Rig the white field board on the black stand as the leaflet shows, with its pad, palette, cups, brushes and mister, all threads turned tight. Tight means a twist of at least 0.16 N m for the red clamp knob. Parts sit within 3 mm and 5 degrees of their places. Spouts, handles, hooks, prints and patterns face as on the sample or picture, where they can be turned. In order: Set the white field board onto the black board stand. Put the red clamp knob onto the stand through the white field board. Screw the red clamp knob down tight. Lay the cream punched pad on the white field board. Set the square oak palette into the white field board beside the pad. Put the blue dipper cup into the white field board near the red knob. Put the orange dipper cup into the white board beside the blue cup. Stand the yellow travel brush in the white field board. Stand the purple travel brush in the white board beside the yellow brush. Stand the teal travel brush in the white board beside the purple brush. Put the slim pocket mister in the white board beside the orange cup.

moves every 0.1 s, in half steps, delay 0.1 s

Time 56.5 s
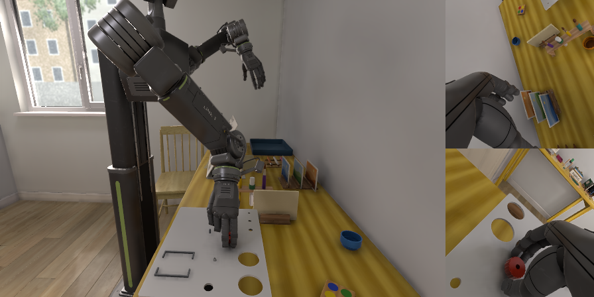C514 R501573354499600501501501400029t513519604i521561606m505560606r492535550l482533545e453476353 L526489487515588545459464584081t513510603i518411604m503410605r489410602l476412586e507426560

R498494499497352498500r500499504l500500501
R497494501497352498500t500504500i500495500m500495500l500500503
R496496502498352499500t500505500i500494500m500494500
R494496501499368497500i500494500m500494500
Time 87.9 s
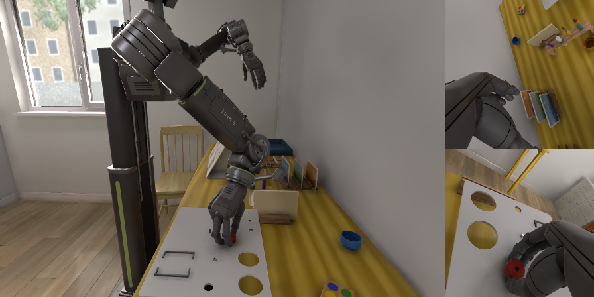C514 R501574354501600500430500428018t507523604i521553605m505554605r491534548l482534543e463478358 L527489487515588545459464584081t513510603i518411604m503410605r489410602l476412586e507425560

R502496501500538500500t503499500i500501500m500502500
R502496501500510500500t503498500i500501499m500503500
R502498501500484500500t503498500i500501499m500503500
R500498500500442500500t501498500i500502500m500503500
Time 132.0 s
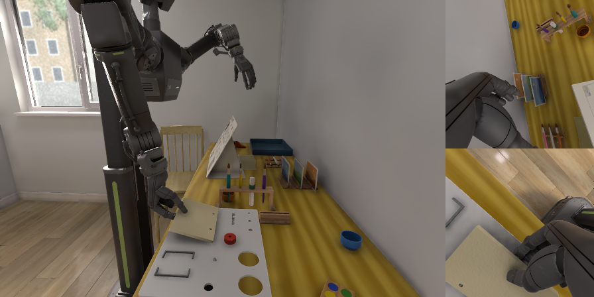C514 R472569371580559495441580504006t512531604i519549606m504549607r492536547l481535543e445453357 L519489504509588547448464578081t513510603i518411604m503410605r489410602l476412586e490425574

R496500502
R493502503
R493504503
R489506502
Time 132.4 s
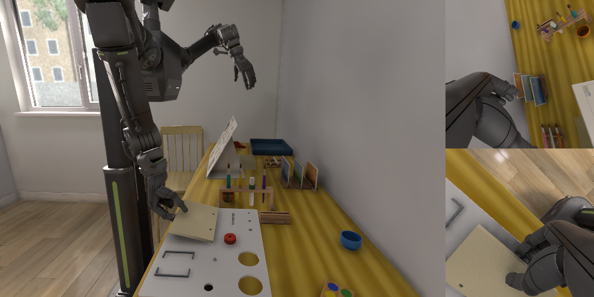C514 R472569371580559495441580504013t512527604i519553606m504553607r492536547l481535543e446453357 L519489504509588547448464578081t513510603i518411604m503410605r489410602l476412586e490425574

R486506503
R483504503
R483502503
R482502502
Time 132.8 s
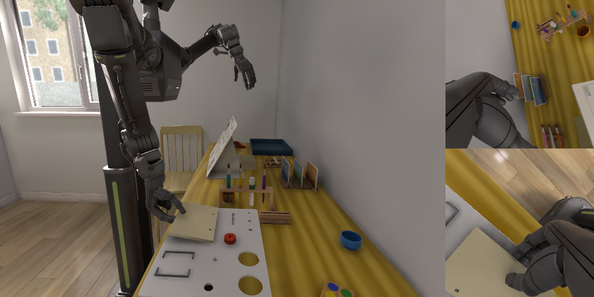C514 R470570371580559495441580504014t512527604i519554606m504553607r492536547l481535543e445454357 L519489504509588547448464578081t513510603i518411604m503410605r489410602l476412586e490425574

R479500503
R472496503
R468490505r500500501l500500501
R463474504i500499499m500500499r500499504l501498502
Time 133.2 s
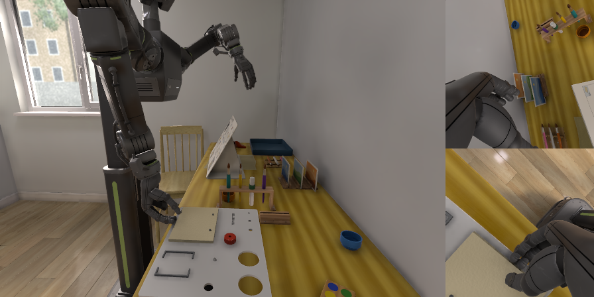C514 R467571371580559495441580504014t512527604i519553606m504553607r492536547l481535543e444455356 L519489504509588547448464578081t513510603i518411604m503410605r489410602l476412586e490425574

R466460504m501499499r500499503l501498505
R476454503i501499500r500498505l500499503
R486456503r500500503
R493470503r500500503l500500501
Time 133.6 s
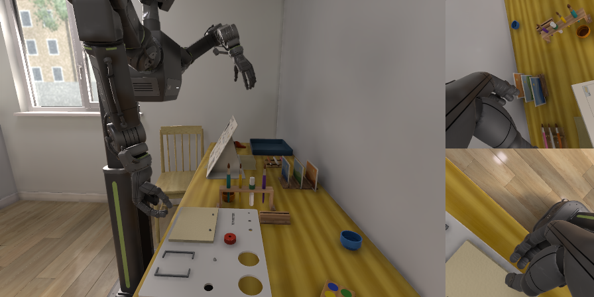C514 R462565372580559495441580504013t512527604i520552606m505553606r492534552l482533547e444448358 L519489504509588547448464578081t513510603i518411604m503410605r489410602l476412586e490425574

R496482502r500500502
Rl500500501
Rm500500499r500500501l500500501
Rr500500501l500500501
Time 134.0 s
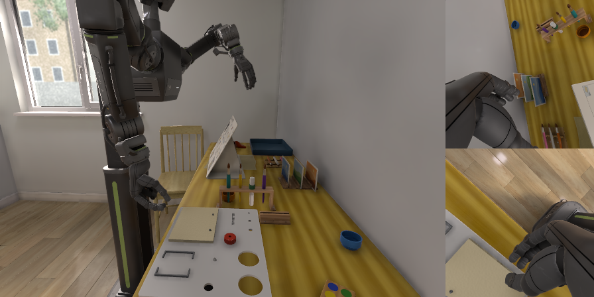C514 R461562372580560495441580504013t512527604i520552606m505553606r492534554l482533548e444446358 L519489504509588547448464578081t513510603i518411604m503410605r489410602l476412586e490425574

Rr500499501l501499502
B500500501
B502500509
B506501525
B510502542
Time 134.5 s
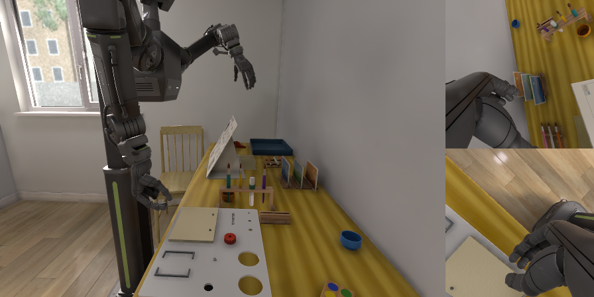C514 R464562372580559496441581503013t512527604i520552606m505552605r492534555l482532550e446446359 L518489506508588547447464577081t513510603i518411604m503410605r489410602l476412586e489425575

B513503556
B514504564
B515504567
B515503564
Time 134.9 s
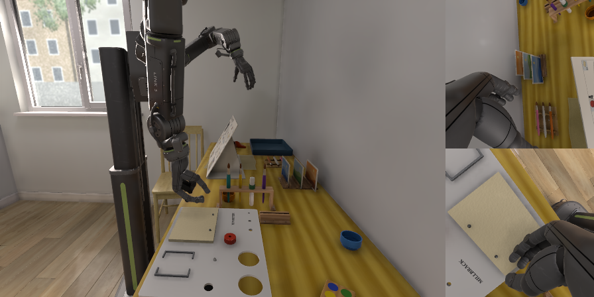C514 R488562384580560510441580493013t512527604i520552606m505552605r492534555l482532550e470446366 L520489524500588548435464566081t513510603i518411604m503410605r489410602l476412586e479425586

B513503556
B509502543
B506501527
hold
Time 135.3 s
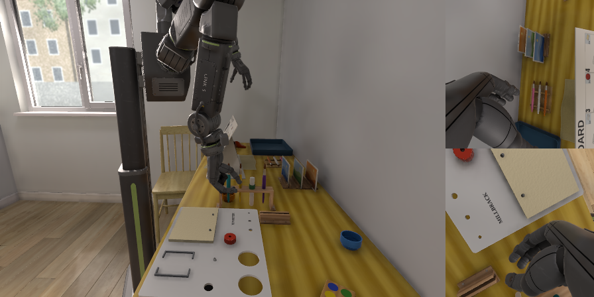C514 R508562397577560522443580484013t512527604i520552606m505552605r492534555l482532550e494446377 L517489541493588547425464556081t513510603i518411604m503410605r489410602l476412586e467425596

hold
hold
hold
hold
